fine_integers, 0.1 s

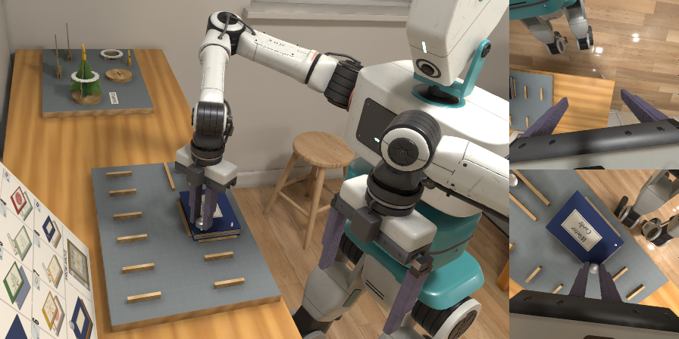R 409 -246 74, 0 0 -100, -37 93 0, 24. L 400 183 260, 0 0 -100, 0 100 0, 128. Base. Camera 872 478 792, -53 -65 -55, -82 56 12
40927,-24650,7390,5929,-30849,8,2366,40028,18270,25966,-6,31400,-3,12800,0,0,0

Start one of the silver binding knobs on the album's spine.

40586,-24769,6824,5934,-30814,10,1567,40041,18281,25960,-7,31400,-1,12800,2,-1,1
